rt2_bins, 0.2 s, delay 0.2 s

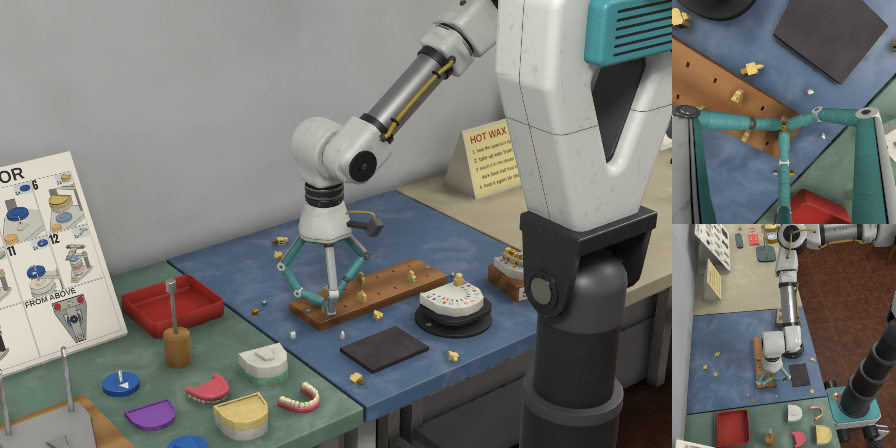R 498 23 10, 0 0 -100, -7 100 0, 6, tips 0 -10 167, 8 5 168, -9 5 167. Base. Camera -753 878 869, 74 -52 -42, -58 -82 -1

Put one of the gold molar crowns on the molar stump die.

0 128 128 128 128 128 128 240 128 127 128 129 129 128 127 129 128 128 128 128
